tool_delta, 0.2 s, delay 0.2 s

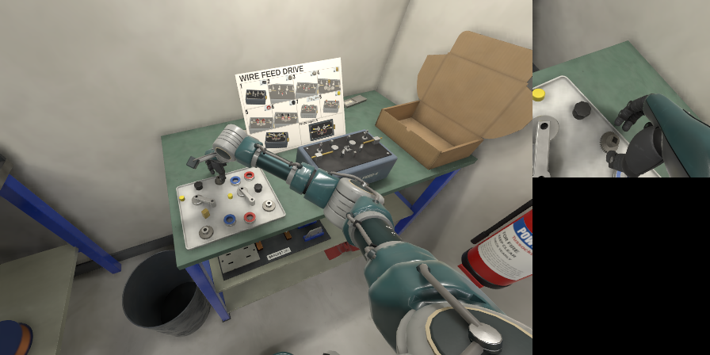R -162 554 516, 0 100 -1, -59 1 81, 38, tips 15 20 124, 24 73 125, 6 73 125, -10 40 66, -21 39 60. Camera 1442, 0 74 67, 100 0 0

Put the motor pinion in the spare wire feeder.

R499500510500500500498t500502500i500498500m500498500r500500501l500500500
